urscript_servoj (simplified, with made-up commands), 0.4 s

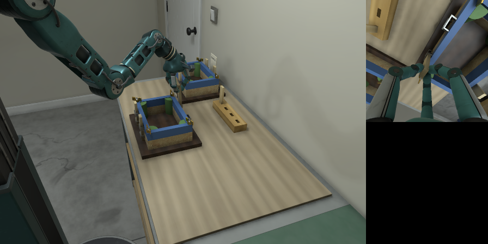R joints -40 27 86 -27 -75 -141, 509 294 177, 10 4 -99, -99 0 -10, 8, tips 0 -17 152, 8 5 149, -8 5 149. Torso joints 837. Base. Camera 202 -697 709, 26 79 -56, 95 -32 -2
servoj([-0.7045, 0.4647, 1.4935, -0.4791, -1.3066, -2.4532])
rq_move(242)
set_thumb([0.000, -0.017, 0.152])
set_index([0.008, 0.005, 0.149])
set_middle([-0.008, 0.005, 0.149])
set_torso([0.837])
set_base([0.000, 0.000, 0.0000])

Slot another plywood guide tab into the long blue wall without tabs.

servoj([-0.7067, 0.4691, 1.4700, -0.4909, -1.3069, -2.4396])
rq_move(255)
set_thumb([0.000, -0.008, 0.148])
set_index([0.004, 0.001, 0.147])
set_middle([-0.004, 0.001, 0.146])
set_base([0.000, 0.000, -0.0002])
